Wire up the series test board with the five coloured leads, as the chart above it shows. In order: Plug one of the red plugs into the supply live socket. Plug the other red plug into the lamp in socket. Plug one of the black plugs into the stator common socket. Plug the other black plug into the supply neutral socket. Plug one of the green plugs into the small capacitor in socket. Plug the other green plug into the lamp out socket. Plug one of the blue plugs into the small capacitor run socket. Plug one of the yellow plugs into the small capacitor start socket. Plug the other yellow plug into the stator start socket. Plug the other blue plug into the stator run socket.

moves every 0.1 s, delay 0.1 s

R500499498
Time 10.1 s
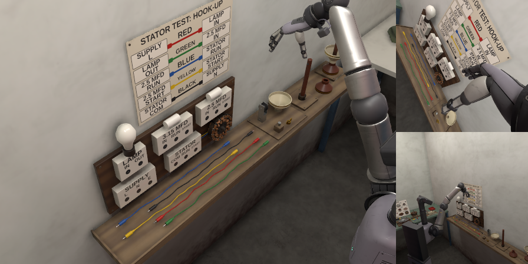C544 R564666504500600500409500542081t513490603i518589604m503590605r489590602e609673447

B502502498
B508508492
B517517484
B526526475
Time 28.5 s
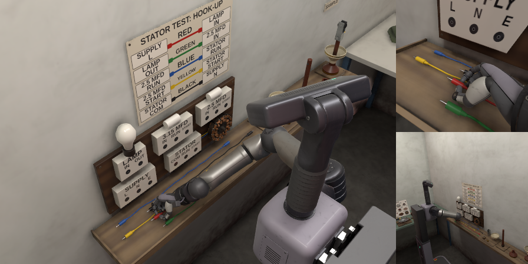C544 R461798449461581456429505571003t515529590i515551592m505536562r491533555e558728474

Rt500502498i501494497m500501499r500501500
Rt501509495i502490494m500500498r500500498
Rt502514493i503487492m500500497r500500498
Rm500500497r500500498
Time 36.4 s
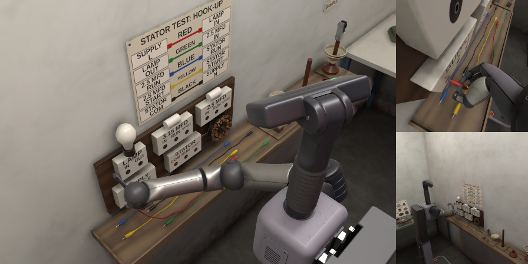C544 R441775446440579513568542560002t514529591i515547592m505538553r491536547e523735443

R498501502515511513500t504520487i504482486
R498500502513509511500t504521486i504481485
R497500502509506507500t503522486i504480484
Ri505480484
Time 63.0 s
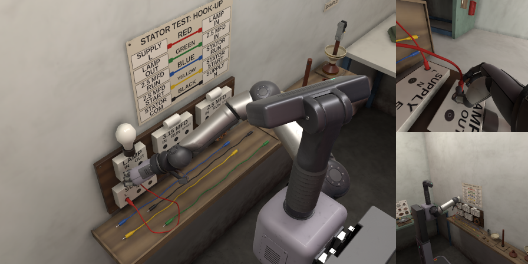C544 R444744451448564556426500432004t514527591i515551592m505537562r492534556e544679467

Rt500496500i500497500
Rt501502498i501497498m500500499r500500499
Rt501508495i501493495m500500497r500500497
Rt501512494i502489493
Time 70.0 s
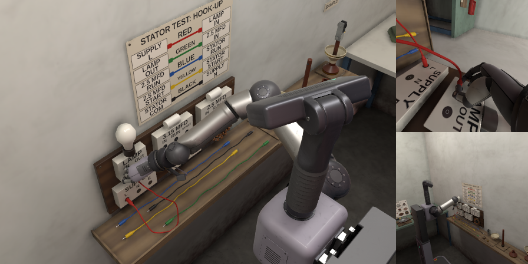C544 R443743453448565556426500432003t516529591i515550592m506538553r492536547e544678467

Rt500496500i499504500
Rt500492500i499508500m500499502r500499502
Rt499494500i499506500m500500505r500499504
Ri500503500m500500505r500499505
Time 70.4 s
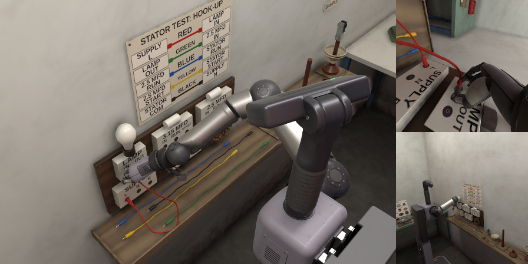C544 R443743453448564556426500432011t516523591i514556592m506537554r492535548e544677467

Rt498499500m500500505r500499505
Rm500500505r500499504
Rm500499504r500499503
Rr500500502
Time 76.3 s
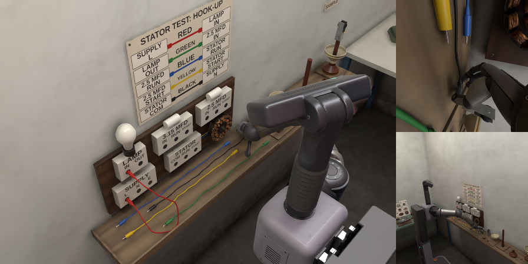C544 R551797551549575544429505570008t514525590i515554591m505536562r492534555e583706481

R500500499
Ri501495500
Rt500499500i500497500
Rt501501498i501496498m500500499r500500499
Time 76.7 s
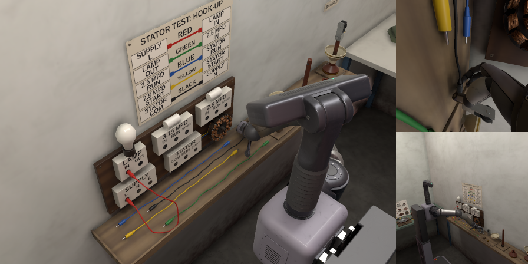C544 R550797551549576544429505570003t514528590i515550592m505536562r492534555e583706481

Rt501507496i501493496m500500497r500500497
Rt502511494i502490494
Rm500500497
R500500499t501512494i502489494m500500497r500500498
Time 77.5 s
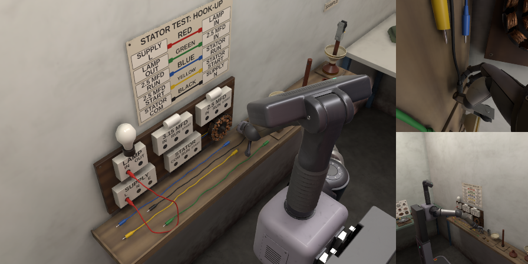C544 R551797551549575544429505570001t514529589i518548591m506536556r492534551e583706481

Rm500500498r500501498
hold
hold
Rm500501499r500501499
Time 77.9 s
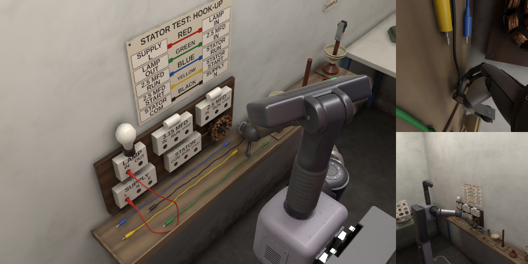C544 R551797550549576544429505570002t514528590i515549591m506537554r492535548e583706481

R501500499
R501498498
R503493496
R506487494
R510475491t502509496i501492496m500501499r500501499
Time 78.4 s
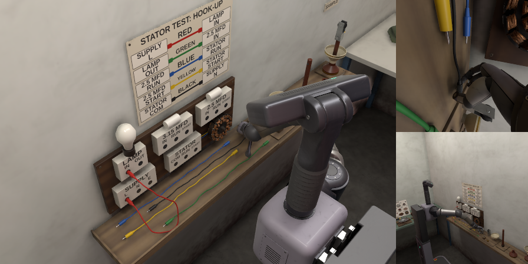C544 R551796550549576544429505570002t514528590i515549591m506537553r492536548e585705481

R515463487t502505497i501495498e536479493
R518452486e545478489
R518447489t501506497i501494497e550482484
R516444494t500507496i501493496e546485482
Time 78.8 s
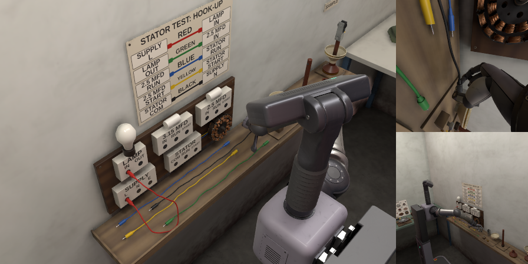C544 R556784546549575544429505570003t515528590i516549592m506538553r492537547e595699479

R515444498t500509496i501492496e542491481
R514447502t501510495i502491495e535498483
R512453504t501511494i502490494
R510462506t501512493i502488493
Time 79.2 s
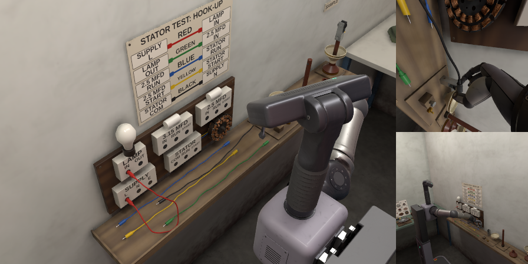C544 R562764546548576544429505570003t515528590i515549592m506538553r492537547e612696471

R507473505
R504484504t501513493i502487493
R502492502t502513494
hold
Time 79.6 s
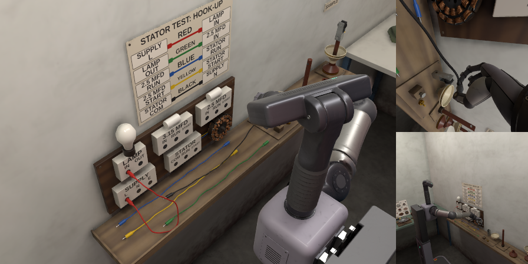C544 R564757548548576544429505570002t513529590i517548592m506538553r492537547e615697470

hold
Rt503509495i502491494
Rt502506497i501494496
hold
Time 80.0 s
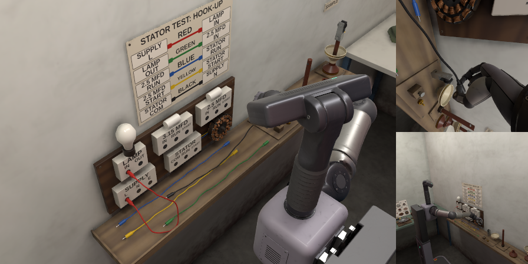C544 R564757548549576544429505570002t515529590i516548592m506538553r492537547e616697470

hold
R497501494501498499500
R493503487502495499500
R487507474504490499500i501493497
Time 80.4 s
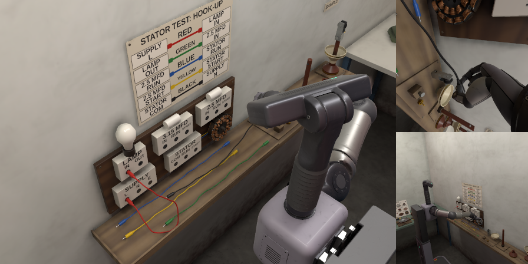C544 R563757547548575546427505568002t515529590i515548592m506538553r492537547e616697469

R480510462505484498500
R473514450507478498500
R467515442507474497500
R463516439506472497500t500508497i501493496
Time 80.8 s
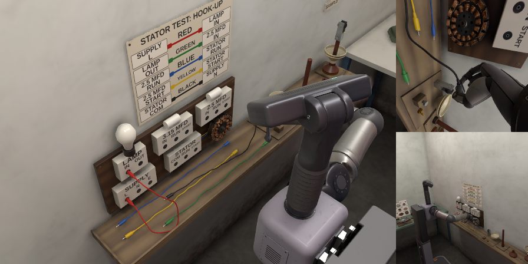C544 R557761535540571558416503554002t515528590i515548592m506538553r492537547e621704466

R459515439504471497500t500507497
R456514442503471497500t501509496i502492495
R452512445501471497500t501510495i502491494
R449510448500472496500t501512494i502489493
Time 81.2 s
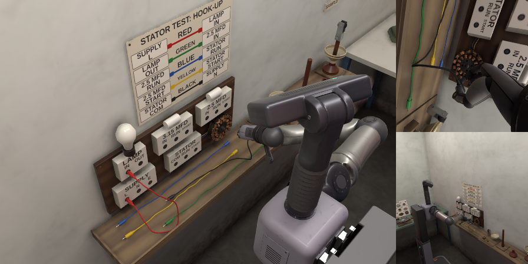C544 R540766513518566573402505520002t515529591i516548592m506538553r492537547e623708464

R446508451499473496500t501510495i502491494
R444507452497473495500t501511494i501489493e445459530
R442507453496473495500t502509496i498490494e442470525
R442506454495474495500t502507497i498492495e440477520
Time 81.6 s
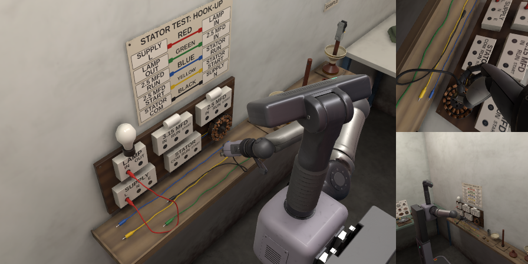C544 R521769497498567574401510488002t513529590i516548592m506538553r492537547e606693474

R442505455495474495500t503509495i501490494e437479515
R442504456494474494500t502511494i502489493e436480510
R443504458494474494500t502513493i502488492
R445505469493475493500t502514492i502487491
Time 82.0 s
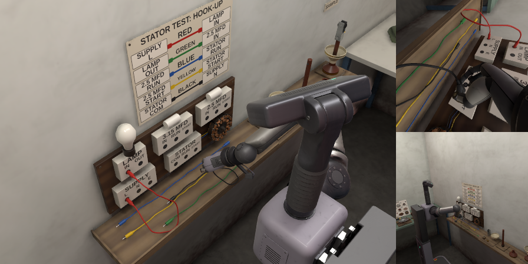C544 R501771482481572567410515458001t514529590i519547592m506538553r492537547e584686479

R449505482493476493500t503514493i499486491
R458504498494480494500
R468502509495484495500
R480501513497490497500t503512494i503488492
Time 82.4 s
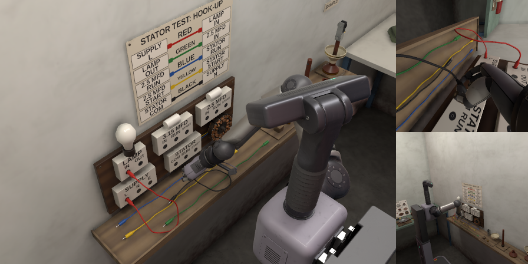C544 R487773478472578556423518438001t515529590i515548592m506538553r492537547e569681477

R487500510498493498500t502508496i502492495
R494500505t501506497i501494496
hold
hold
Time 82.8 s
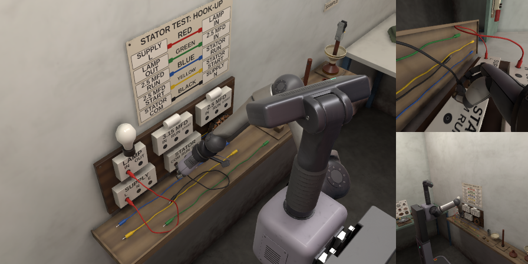C544 R482773481470580552429518432002t516529590i515548592m506538553r492537547e562679475

R500499499
hold
hold
hold
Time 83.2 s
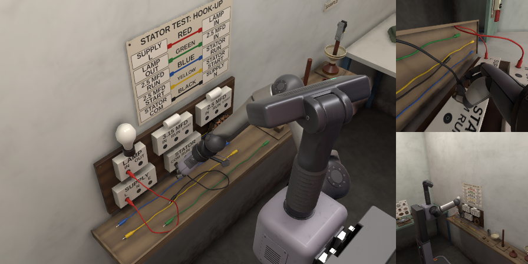C544 R482773481470580552429518432002t516529590i515548592m506538553r492537547e562679475

R500499499499500499500
R499500500497500497500
R499500500494500495500
R498500501492500492500
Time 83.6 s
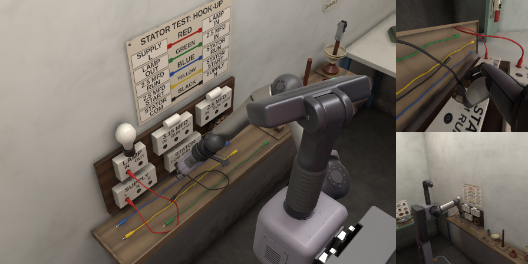C544 R482774482472582550430518431002t516529590i515548592m506538553r492537547e559678473

R498500501489500488500
R498499502487500486500
R497499502487501486500
R498499502488501488500e467497480
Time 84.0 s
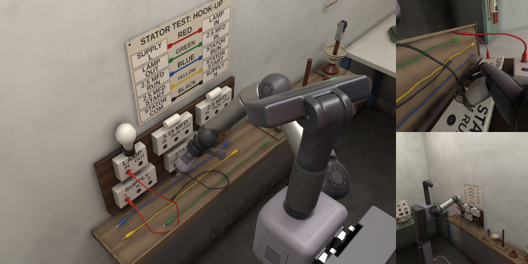C544 R482774482484591537432518429002t516529590i515548592m506538553r492537547e548673467

R498499501491500491500
R499499500494500494500
hold
R500499499499500498500
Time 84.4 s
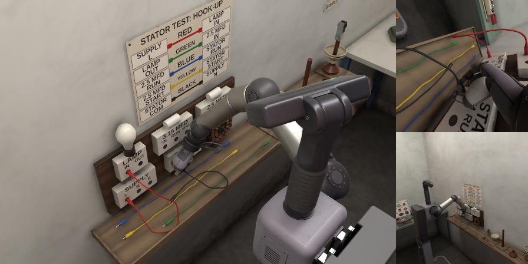C544 R482774482492595529434517427002t516529590i515548592m506538553r492537547e542673463

hold
hold
hold
R500500500
R499500501500501500500t499507497i501492496
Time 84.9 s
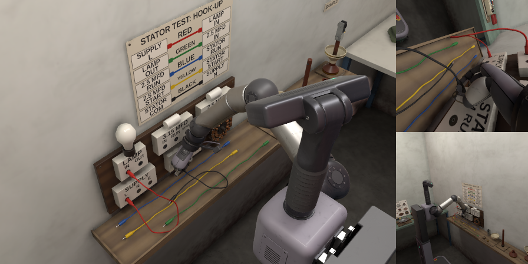C544 R482774482494595529434518427002t516529590i515548592m506538553r492537547e541673462

R498500502
R497499502i502492496
R497499501
R498499501t501507497
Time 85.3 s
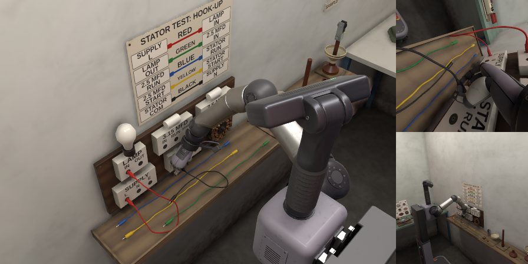C544 R481774483494596529433518428002t515529590i516548592m506538553r492537547e540674462

hold
R498499500t501509496i501491495
Rt501511495i501490493
Rt501512494i501488492
Rt501514492i501487491
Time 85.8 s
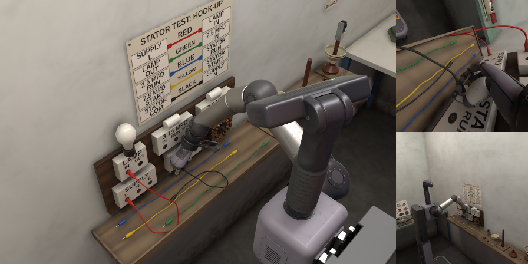C544 R481774484494596529433518428002t516529590i518547592m506538553r492537547e540674462

Rt500510495i501491494
Rt500507497i501493496
hold
hold
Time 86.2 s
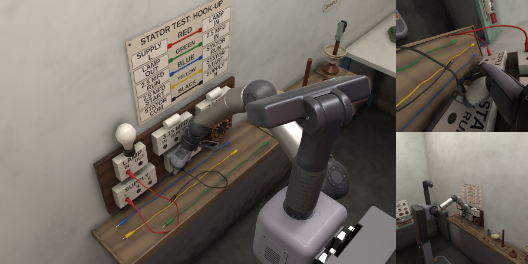C544 R481774484494596529433518428002t515529590i515548592m506538553r492537547e540674462

Rt500508497
R499499500
R499500501
R498500501
R497500501t500510495i502491494
Rt500511494i502489493
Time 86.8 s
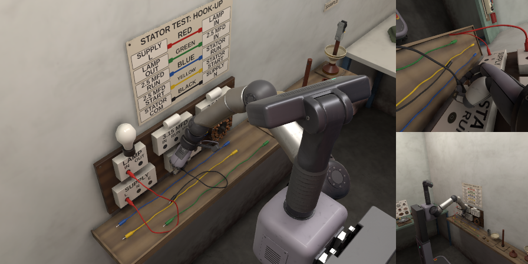C544 R481774484494596529433518428002t515529591i515548592m506538553r492537547e540675462

R497499501t501513493i503488492
R497499501t501515492i502487491
R497499501t501516491i501486490
Rt501517491i503485490
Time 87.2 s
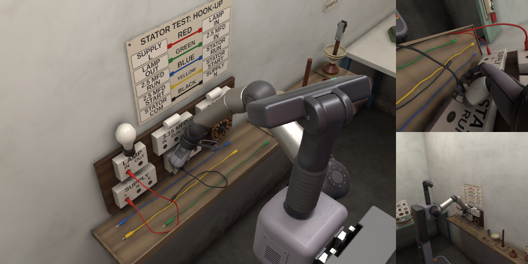C544 R480774485494596529433518428002t515529590i516547591m506538553r492537547e539675462

hold
hold
hold
hold
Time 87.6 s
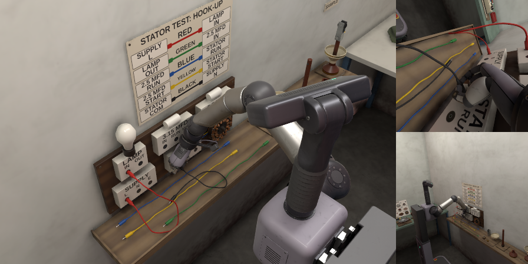C544 R480774485494596529433518428001t515529590i516548592m506538553r492537547e539675462

R500499499t501514492i503486491
R502499498t500506497i501494497
Rt500499500i500501500
Rt500498500i500502500
R501500498t500497500i500503500
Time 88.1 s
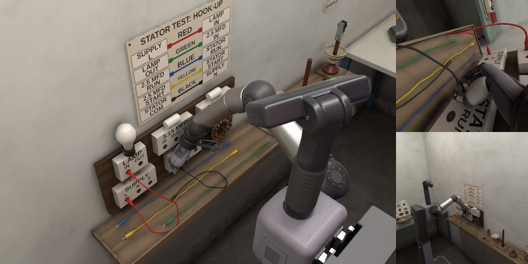C544 R480774485494595529433518428003t515528591i515549592m506538553r492537547e539675462

Rt500496500i500504500
Rt500493501i499508500m500499504r500499503
Rt500496500i499506500m500500505r500498505
Rm500500505r500498505
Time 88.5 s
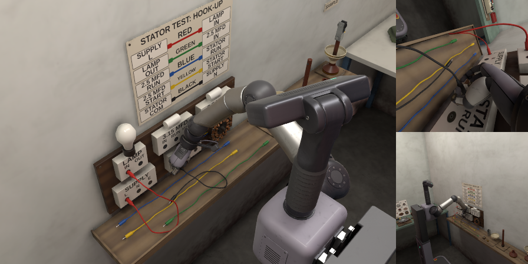C544 R480775485494596529433518428013t515522591i515556592m506538556r492535549e539675462

Rm500500505r500498505
Rm500499504r500499504
Rm500499504
R500499498502500502500t499502499i500497499
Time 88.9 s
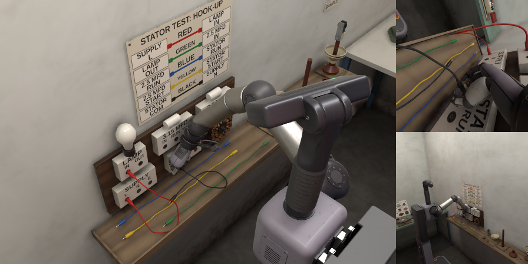C544 R480775485494596529433518428013t515522591i514557592m506537560r492534554e539675462

R500499498504500504500t500507498i501493497m500500499r500500499
R500499498509499509500t500503499i501496499m499500500r500500501
R501499498513499513500t500499501i500501501m500500501
R501499498517498517500t500497501r500500501
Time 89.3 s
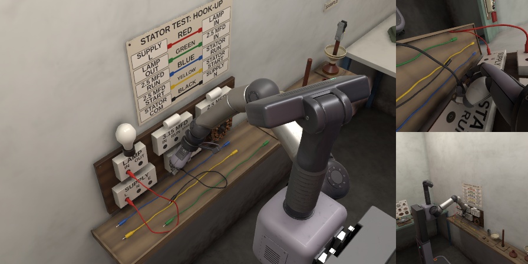C544 R480775484486592536432518429007t515525590i515553591m505537562r492534555e545674465

R501499498519498518500m500500501
R501499498519498518500
R501499499519499519500e553541530
R500499500517499518500
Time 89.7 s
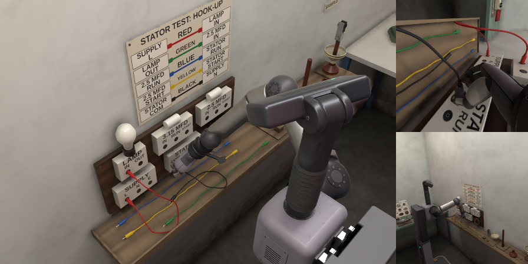C544 R480774485467577554430518431010t515523590i515555592m505537562r492534556e561682476

R500499500515500515500
R500498500510500510500
R500499499506500505500
R499499499
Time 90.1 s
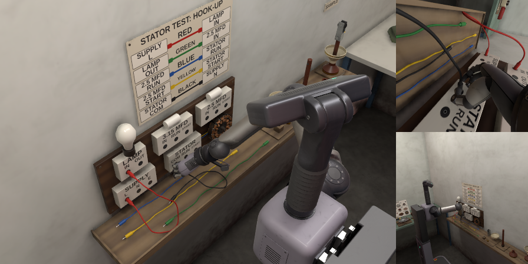C544 R480774485457564564427518433010t515523590i515555592m505537562r492534556e571692480

hold
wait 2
Rt500504500i500495500
Rt500505500
Ri501494500
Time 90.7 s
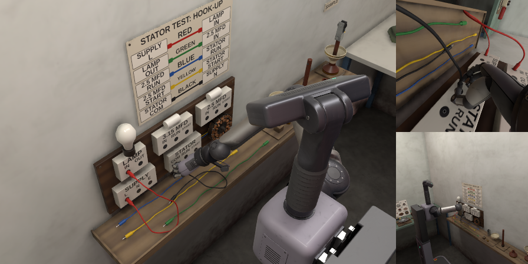C544 R479774485456563564428518433008t515525590i515553592m505537562r492534556e571693480

Ri501494500
Rt500499500i501494500
Rt500499499i500497498
Rt501505496i501494495m500500498r500500498
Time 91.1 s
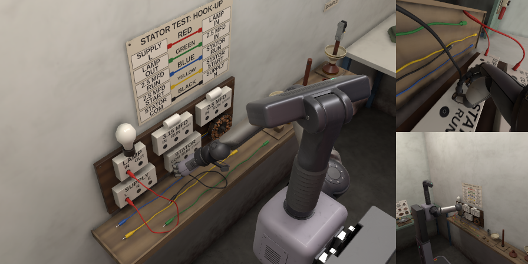C544 R479774485456563564428518433003t514527591i515548593m505537562r492534556e571693480

Rt501511494i502491493m500500497
Rt501512494i502490493r500500497
Rt501513494i502488493m500500497
Rt502512495m500500497r500500498
